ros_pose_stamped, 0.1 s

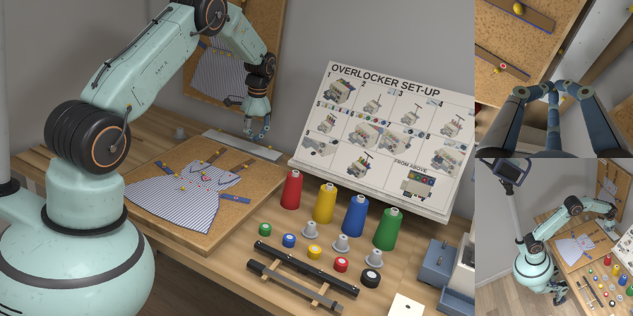R 598 -46 57, 5 0 -100, 100 -3 5, 4, tips 0 -9 147, 9 5 147, -10 5 147. Base. Camera -525 -574 668, 78 40 -49, 50 -86 9
pose: {position: {x: 0.5979, y: -0.0464, z: 0.0571}, orientation: {x: 0.717, y: 0.696, z: 0.017, w: 0.018}}
gripper: {position: 0.0043}
thumb: {thumb_x: 0.0000, thumb_y: -0.0087, thumb_z: 0.1466}
index: {index_x: 0.0093, index_y: 0.0049, index_z: 0.1474}
middle: {middle_x: -0.0100, middle_y: 0.0051, middle_z: 0.1472}
base: {forward: 0.0000, left: 0.0000, turn_left: 0.000}

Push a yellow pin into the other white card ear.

pose: {position: {x: 0.5450, y: -0.0529, z: 0.0565}, orientation: {x: 0.717, y: 0.696, z: 0.018, w: 0.026}}
gripper: {position: 0.0000}
thumb: {thumb_x: 0.0000, thumb_y: -0.0037, thumb_z: 0.1442}
index: {index_x: -0.0015, index_y: 0.0015, index_z: 0.1417}
middle: {middle_x: -0.0001, middle_y: 0.0009, middle_z: 0.1421}
base: {forward: 0.0001, left: 0.0000, turn_left: 0.000}
